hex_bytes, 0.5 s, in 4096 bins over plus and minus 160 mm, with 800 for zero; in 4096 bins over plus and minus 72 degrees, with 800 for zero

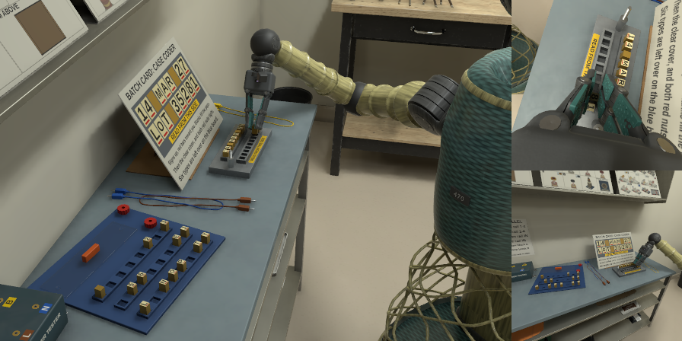R 2 862 1662, -13 85 -51, -97 0 25, 15. Base. Camera 939, 0 52 85, 100 -1 0

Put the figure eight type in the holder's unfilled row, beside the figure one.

7AF7FD8827F58057F9ECD800800800
